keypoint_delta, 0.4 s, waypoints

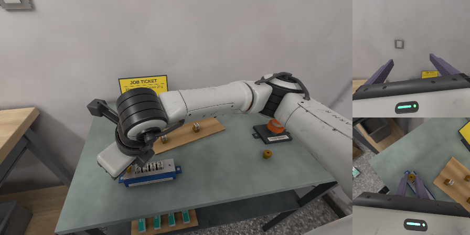R -136 379 229, -34 91 24, 57 0 82, 24. L -386 -8 212, -2 7 100, 97 -22 3, 128. Base. Head -20 41. Camera 454, 0 66 75, 100 0 0

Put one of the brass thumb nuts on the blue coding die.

R500502500491500487509500512 L500500500 B500500500 E500500
